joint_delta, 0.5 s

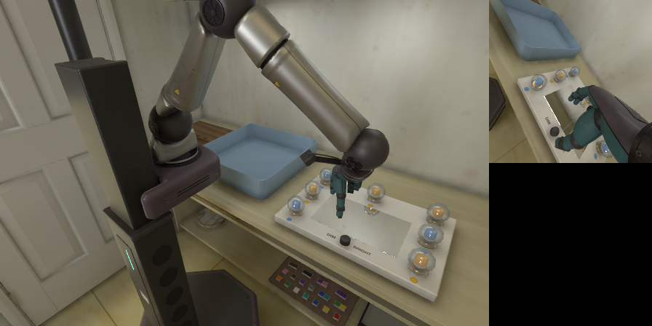R joints 87 43 13 91 31 62 -126, 250 -413 171, 0 -1 -100, 87 50 0, 80, tips 15 -1 124, 24 94 126, 6 94 125, -10 40 66, -22 40 58. Torso joints 708. Base. Camera -302 -609 606, 63 60 -49, 66 -75 -5

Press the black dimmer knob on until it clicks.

R542427510650519451437499t500500500i500500500m500500500r500500500l501499502 B500500500
